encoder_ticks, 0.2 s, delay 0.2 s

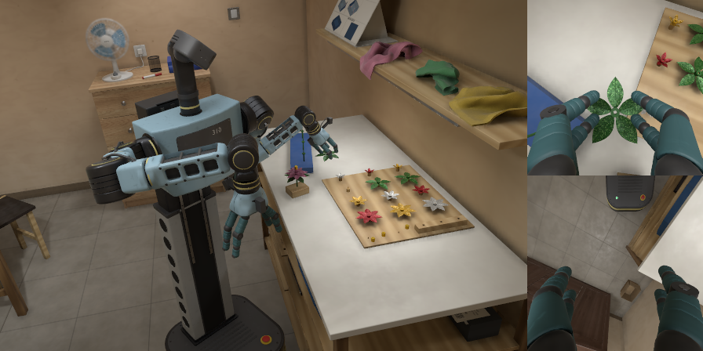R joints 111 33 -95 86 -73 98 143, 503 -140 327, 0 0 -100, 0 100 0, 112, tips 19 -66 131, 19 66 131, -19 66 131, -19 -66 131. L joints -30 -3 87 130 29 -90 102, 44 621 117, 8 50 -86, 99 -15 1, 41, tips 19 29 131, 19 -28 131, -19 -30 131, -19 30 131. Torso joints 727. Base. Camera 1199 -626 956, -69 53 -48, 64 76 -8
3307,2427,967,3024,1216,3159,3673,112,19,-66,131,19,66,131,-19,66,131,-19,-66,131,1705,2014,3038,3523,2374,1025,3213,41,19,29,131,19,-28,131,-19,-30,131,-19,30,131,727,0,0,2048

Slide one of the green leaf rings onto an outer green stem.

3307,2426,967,3023,1215,3159,3673,112,19,-66,131,19,66,131,-19,66,131,-19,-66,131,1652,2095,3206,3384,2413,987,3236,40,19,29,131,19,-28,131,-19,-28,131,-19,28,130,727,0,0,2048
